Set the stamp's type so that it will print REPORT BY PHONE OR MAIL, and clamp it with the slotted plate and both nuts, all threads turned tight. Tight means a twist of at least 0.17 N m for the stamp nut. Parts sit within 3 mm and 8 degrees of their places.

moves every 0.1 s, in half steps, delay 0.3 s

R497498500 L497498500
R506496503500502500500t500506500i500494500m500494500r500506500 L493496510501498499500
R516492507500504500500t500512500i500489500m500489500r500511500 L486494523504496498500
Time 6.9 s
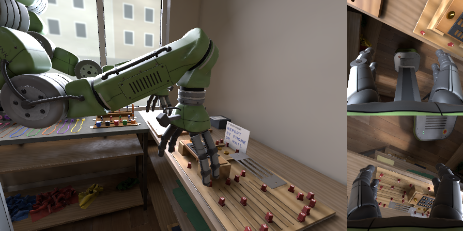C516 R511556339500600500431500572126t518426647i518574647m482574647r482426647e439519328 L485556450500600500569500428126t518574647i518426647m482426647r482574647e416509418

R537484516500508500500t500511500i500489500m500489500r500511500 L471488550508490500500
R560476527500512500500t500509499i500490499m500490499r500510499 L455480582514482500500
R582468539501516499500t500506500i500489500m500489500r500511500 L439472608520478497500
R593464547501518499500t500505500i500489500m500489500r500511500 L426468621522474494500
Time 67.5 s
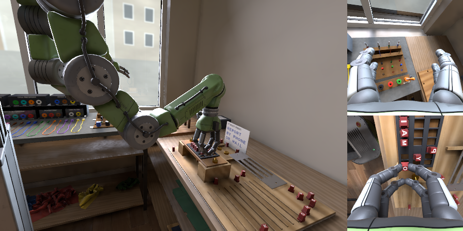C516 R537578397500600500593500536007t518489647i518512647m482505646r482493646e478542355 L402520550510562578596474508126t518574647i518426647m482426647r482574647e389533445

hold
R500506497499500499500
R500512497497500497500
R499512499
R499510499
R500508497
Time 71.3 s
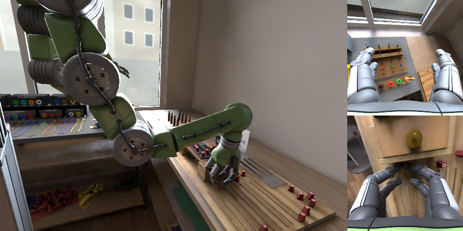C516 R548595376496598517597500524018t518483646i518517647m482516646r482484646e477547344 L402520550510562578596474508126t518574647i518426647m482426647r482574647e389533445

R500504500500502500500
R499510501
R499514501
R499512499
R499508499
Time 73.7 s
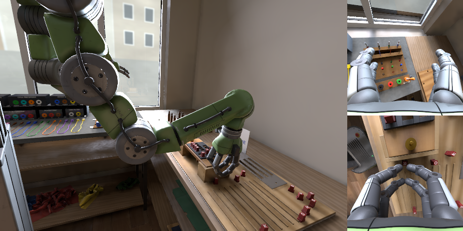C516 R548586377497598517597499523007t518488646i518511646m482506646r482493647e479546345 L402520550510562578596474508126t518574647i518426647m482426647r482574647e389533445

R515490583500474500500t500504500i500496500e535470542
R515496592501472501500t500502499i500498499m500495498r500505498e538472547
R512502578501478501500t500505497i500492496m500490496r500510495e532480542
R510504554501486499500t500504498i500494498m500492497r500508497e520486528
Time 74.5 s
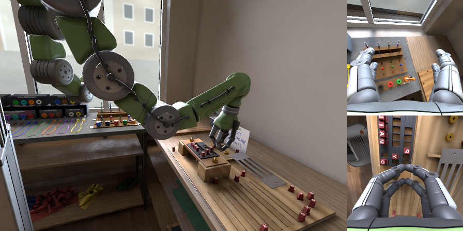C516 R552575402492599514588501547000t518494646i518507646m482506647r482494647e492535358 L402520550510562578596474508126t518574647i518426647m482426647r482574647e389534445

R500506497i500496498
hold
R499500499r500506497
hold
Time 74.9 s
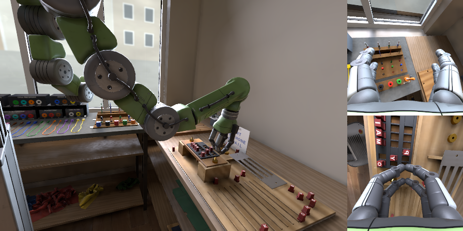C516 R552579403492599515588500547000t518494647i518507646m482506647r482494647e491536358 L402520550510562578596474508126t518574647i518426647m482426647r482574647e389534445

Rm500494497
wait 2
R499488499t500501499i500498499m500497498r500503498
R498478496t500495499i500504500m500504499r500496499
R495482482500504500500t500489500i500510500m500512500r500488500
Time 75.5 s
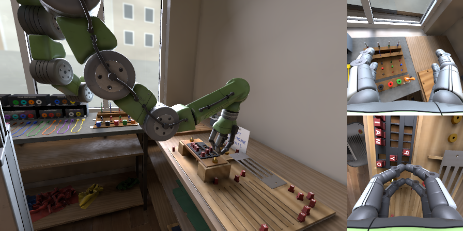C516 R552579403492599515588500547000t518494647i518507646m482506647r482494647e491536358 L402520550510562578596474508126t518574647i518426647m482426647r482574647e389534445

R492492462500510500500t500488500i500512500m500514500r500486500
R486498428500520500500i500509501m500510501
R482498403500528500500r500495500
R481500401500530500500r500499500
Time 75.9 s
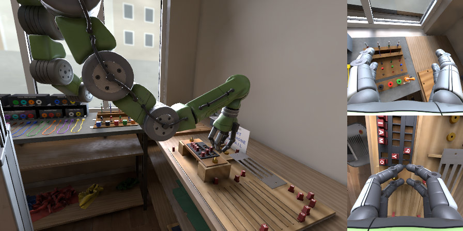C516 R552576400492599515589500545010t518487646i518512646m482513646r482487646e491536357 L402520550510562578596474508126t518574647i518426647m482426647r482574647e389534445

R483506417500526500500
R489532448499516501500r500501500
R495558476499506501500m500499500
R498568493t500501500r500501500
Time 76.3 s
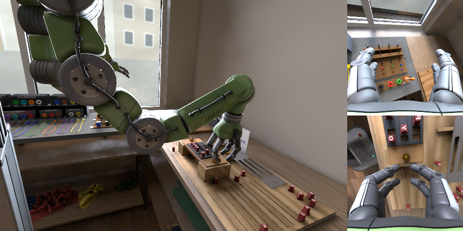C516 R549576384495598517596499530022t518481646i518519647m482520647r482480647e483541348 L402520550510562578596474508126t518574647i518426647m482426647r482574647e389534445

R500564500
R499548499
R497534497
R497520497
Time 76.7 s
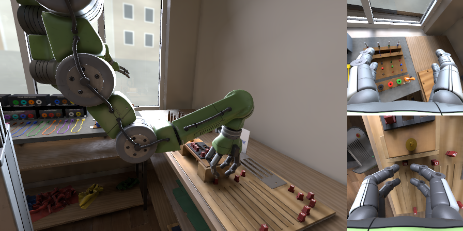C516 R547588377496598517597500523022t518481646i518519647m482519647r482481646e479545345 L402520550510562578596474508126t518574647i518426647m482426647r482574647e389534445

R499512499
R500506500
hold
R500500497
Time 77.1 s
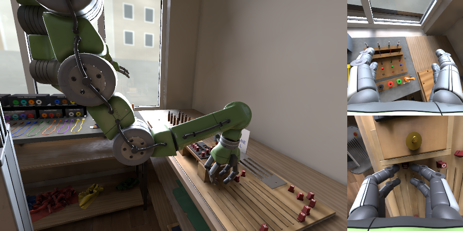C516 R547595377496599517597500523021t518482646i518519647m482519647r482481646e477546344 L402520550510562578596474508126t518574647i518426647m482426647r482574647e389534445

hold
hold
hold
R497512497500512500500t500504500i500494500m500495500r500505500
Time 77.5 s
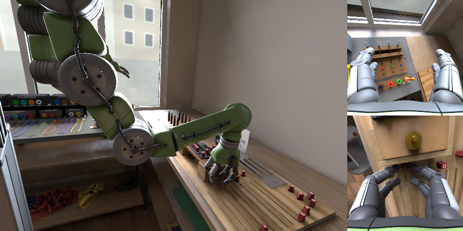C516 R547596377496599517597500523021t518482646i518519647m482519647r482481646e477546344 L402520550510562578596474508126t518574647i518426647m482426647r482574647e389534445

R497522497500520500500
R497518497500514500500t500504500i500494499m500495500r500505500
R500504497501506499500t500504501i500494500m500495500r500505500
R499500499t500504500i500494500m500495500r500505500
Rt500499500i500499500m500494500r500505500
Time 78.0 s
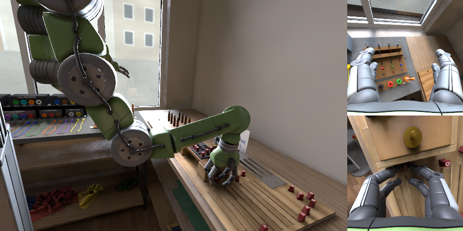C516 R547598377497599517599500515015t518485646i518515647m482516647r482484647e476547344 L402520550510562578596474508126t518574647i518426647m482426647r482574647e389534445

R499498499i500500499m500494500r500505500
R499496499m500494500r500505500
R501482496t500501500i500498500m500498500r500503500
R501464493t500505498i500492497m500495497r500505497
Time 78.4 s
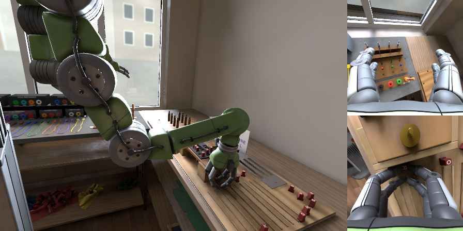C516 R547599377498598518599500513010t518487647i518512648m482510647r482490647e475547344 L402520550510562578596474508126t518574647i518426647m482426647r482574647e389534445

R503434491t500508497i500489496m500492495r500508496
R507410498500498500500
R520404525500490500500
R532418559499484501500t500506498
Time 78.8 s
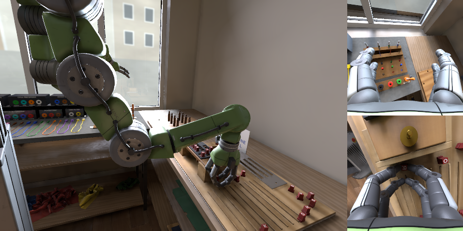C516 R547595376498598517599500513009t518486647i518511647m482506647r482493647e476547344 L402520550510562578596474508126t518574647i518426647m482426647r482574647e389534445

R536446595499478501500
R528474615500474500500
R502492596500476500500
R477502561501482499500
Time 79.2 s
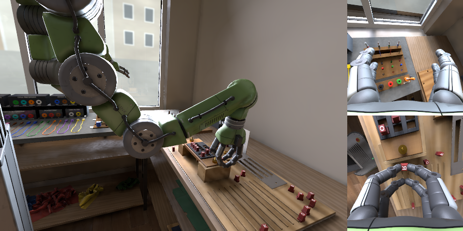C516 R551577381497598517598499519008t518487646i518511647m482506646r482494646e484541348 L402520550510562578596474508126t518574647i518426647m482426647r482574647e389534445

R475514526503490500500
R486522506
R496520499
R500514497
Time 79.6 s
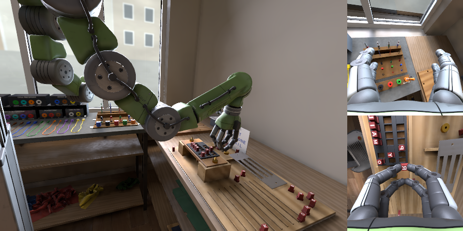C516 R553574401494599515594500535008t518487646i518511647m482506646r482494646e491536357 L402520550510562578596474508126t518574647i518426647m482426647r482574647e389534445

R501508499
hold
R499500499
hold
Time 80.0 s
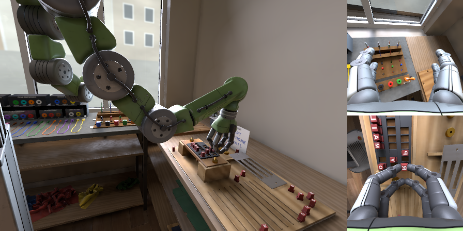C516 R551578402494598516593500536008t518487646i518511647m482506646r482494646e490538357 L402520550510562578596474508126t518574647i518426647m482426647r482574647e389534445

R498498496
hold
hold
hold
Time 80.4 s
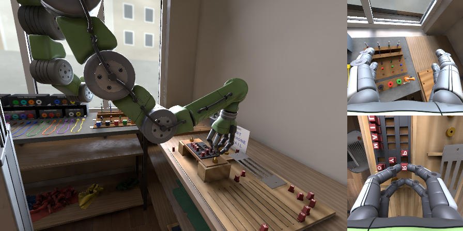C516 R551579403494598516593500536008t518487646i518511647m482506646r482494646e490538357 L402520550510562578596474508126t518574647i518426647m482426647r482574647e389534445

R500502497499500501500
R501506496
R501506496499500501500
R500506497
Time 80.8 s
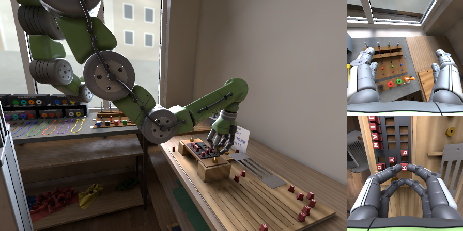C516 R552579402493598516593500536008t518487646i518511647m482506646r482494646e490538357 L402520550510562578596474508126t518574647i518426647m482426647r482574647e389534445

R500508497
R499508499
R499508499
R499506499
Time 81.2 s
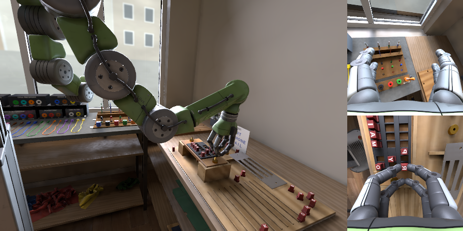C516 R552581402492599515593502536008t518487646i518511647m482506646r482494646e490538357 L402520550510562578596474508126t518574647i518426647m482426647r482574647e389534445

hold
hold
hold
R499500499500498500500t500503499i500495499m500496499r500503499
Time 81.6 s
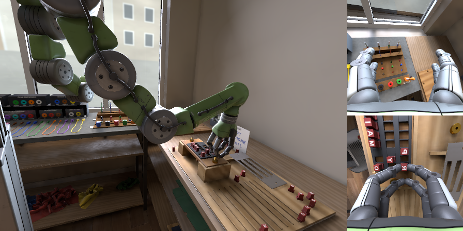C516 R552583402492599515593502536008t518487646i518511647m482506646r482494646e490538357 L402520550510562578596474508126t518574647i518426647m482426647r482574647e389534445

Rt500501500i500499500m500499500r500501500
Rt500499500i500501500m500501500r500499500
R500500497t500498500i500501500m500501500r500498500
Rt500498499i500502499m500502499r500498499
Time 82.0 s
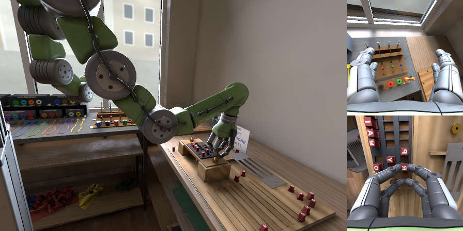C516 R552583402492599515593502537009t518487647i518511647m482506646r482493646e490538357 L402520550510562578596474508126t518574647i518426647m482426647r482574647e389534445

R499496499500502500500t500497500i500503500m500503500r500497500
R499492499t500495500i500506500m500510500r500491500
R501490496t500497500
R511494486497498497500t500499500m500508500r500493500
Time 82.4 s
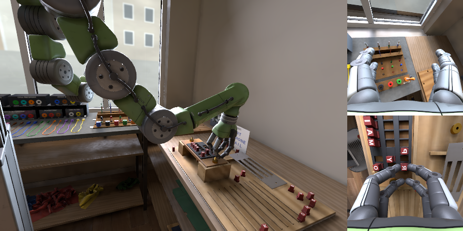C516 R552583402492599515593502537013t518484646i518513647m482508646r482491646e490538357 L402520550510562578596474508126t518574647i518426647m482426647r482574647e389534445

R525496471494496497500t500501500
R548496447489494495500
R566498428484492490500
R568506426484492490500
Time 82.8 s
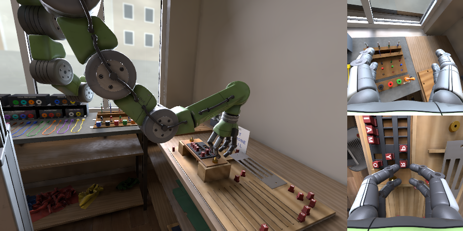C516 R554582400493599514593501537021t518481646i518518647m482517646r482483646e491538357 L402520550510562578596474508126t518574647i518426647m482426647r482574647e389534445

R557518438486494492500
R536536460491496495500
R515550481496498496500
R503546494
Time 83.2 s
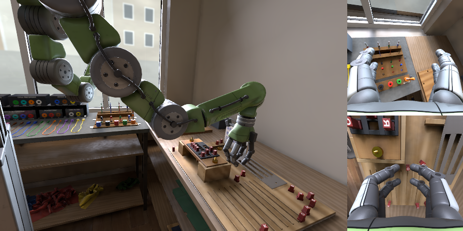C516 R567583386498600503591501542021t518482646i518518647m482518646r482482646e497534356 L402520550510562578596474508126t518574647i518426647m482426647r482574647e389534445

R499534499
R497522500
R497512500
R499506499
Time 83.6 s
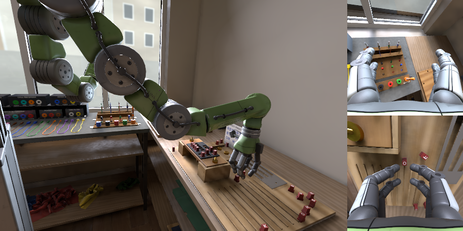C516 R571591382500600500590500543021t518482646i518518647m482518646r482482646e499534355 L402520550510562578596474508126t518574647i518426647m482426647r482574647e389534445

hold
R499500499
hold
hold
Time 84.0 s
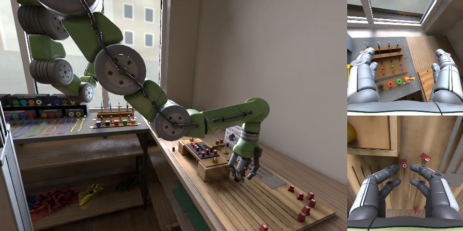C516 R571595382500600500590500543021t518482646i518518647m482518646r482482646e498534355 L402520550510562578596474508126t518574647i518426647m482426647r482574647e389534445

R499512499500496500500t500505500i500494499m500496500r500504500
R499522499500494500500
R500516500t500505500m500496500
R500504500t500505500i500495500m500496500r500504500
Rt500505500m500496500r500504500
Rt500499500i500501500m500496500r500504500
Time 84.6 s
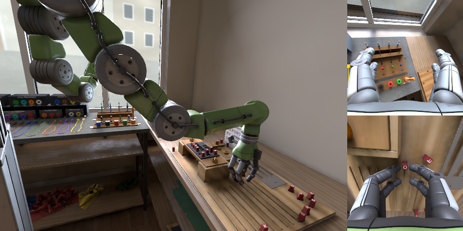C516 R571598382500600500589500545013t518485646i518515646m482516646r482484646e498534355 L402520550510562578596474508126t518574647i518426647m482426647r482574647e389534445

R499498499m500496500r500504500
R499494499m500496500r500504500
R499482499m500496501r500504501
R499464499m500496500r500504500
